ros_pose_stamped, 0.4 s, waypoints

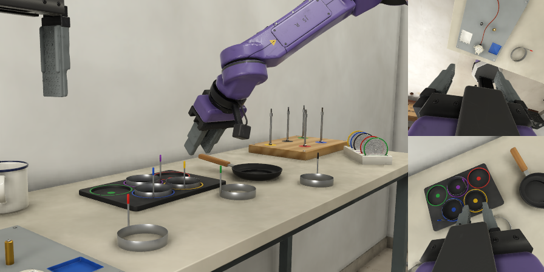R 623 -152 101, 62 -19 -77, -28 -96 1, 30. L 480 338 234, -1 0 -100, 12 -99 0, 94. Camera 55 592 250, 59 -79 -14, -80 -60 1
right_pose: {position: {x: 0.6233, y: -0.1515, z: 0.1007}, orientation: {x: 0.930, y: -0.133, z: 0.338, w: 0.051}}
right_gripper: {position: 0.0302}
left_pose: {position: {x: 0.4800, y: 0.3376, z: 0.2344}, orientation: {x: -0.998, y: -0.058, z: 0.003, w: 0.000}}
left_gripper: {position: 0.0940}

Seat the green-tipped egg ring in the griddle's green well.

right_pose: {position: {x: 0.5550, y: -0.1504, z: 0.0939}, orientation: {x: 0.893, y: -0.158, z: 0.416, w: 0.072}}
left_pose: {position: {x: 0.4799, y: 0.3376, z: 0.2344}, orientation: {x: -0.998, y: -0.058, z: 0.002, w: 0.000}}
